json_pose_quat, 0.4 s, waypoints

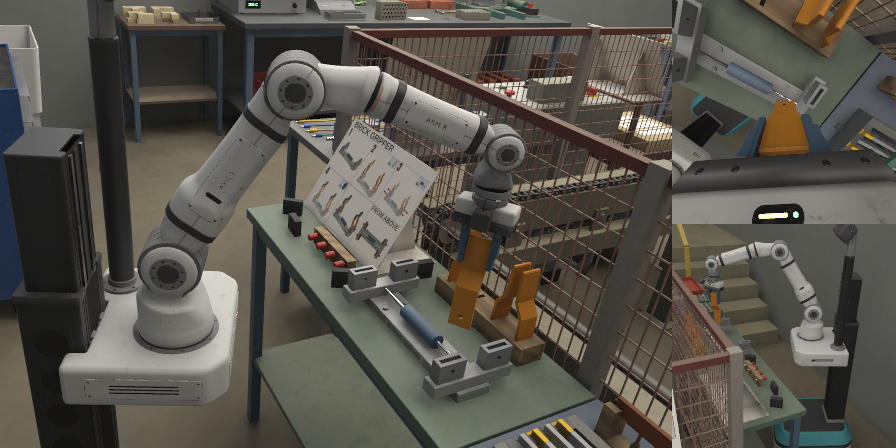R 626 -27 1070, -2 -3 -100, 84 -54 0, 45. Base. Camera 236 -1028 1657, 10 88 -46, 99 -7 9
{"arm": {"position": [0.626, -0.027, 1.070], "rotation": [0.009, 0.876, 0.482, -0.016], "gripper": 0.045}, "base": [0.000, 0.000, 0.000]}

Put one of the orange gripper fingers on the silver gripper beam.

{"arm": {"position": [0.602, -0.065, 1.081], "rotation": [0.012, 0.698, 0.716, -0.010], "gripper": 0.035}}
